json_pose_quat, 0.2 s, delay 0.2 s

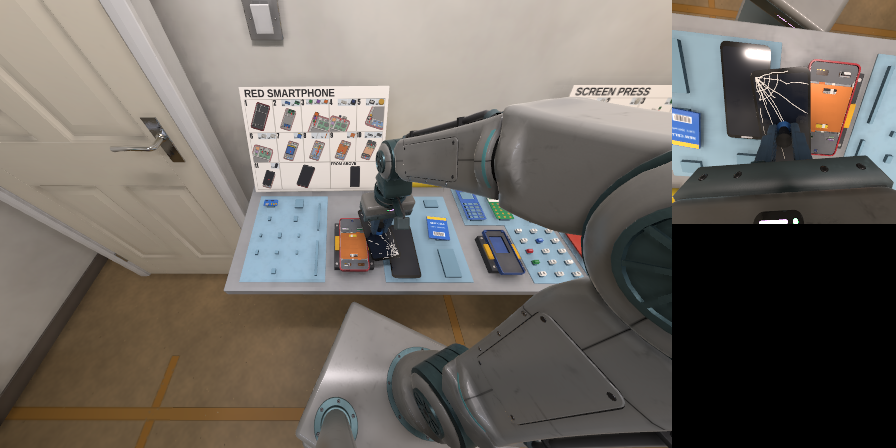R 333 222 66, 0 1 -100, -59 80 1, 19. Base. Head 26 55. Camera -12 182 553, 52 25 -82, 44 -90 0
{"arm": {"position": [0.333, 0.222, 0.066], "rotation": [0.000, -0.313, 0.950, 0.004], "gripper": 0.019}, "base": [0.000, 0.000, 0.000], "head": [0.452, 0.959]}

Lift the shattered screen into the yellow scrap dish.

{"arm": {"position": [0.406, 0.170, 0.066], "rotation": [-0.001, -0.456, 0.890, 0.000], "gripper": 0.000}}
